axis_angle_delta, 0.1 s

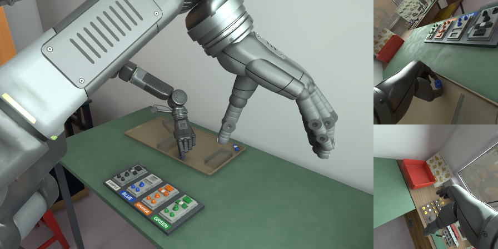R 580 -179 472, 0 0 -100, 100 0 0, 96, tips 15 -12 123, 21 106 124, 4 106 125, -13 107 122, -28 104 102. L 342 478 21, 2 -4 -100, -38 93 -4, 12, tips 15 -27 124, 15 -66 126, 7 -43 74, -10 -40 66, -21 -39 60. Base. Camera 529 -522 661, -14 88 -45, 99 14 -3

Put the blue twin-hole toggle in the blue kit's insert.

right position: 0.0 0.0 0.0
left position: 0.0 0.0 0.0; rotation: 0.05 0.04 -1.00 0.1; gripper: 0.0; thumb: 0.1 -0.5 -0.1; index: 0.0 0.4 -0.1; middle: 0.0 0.0 -0.2; ring: 0.0 0.0 -0.1; little: 0.1 0.0 -0.1
base: 0.0 0.0 0.0
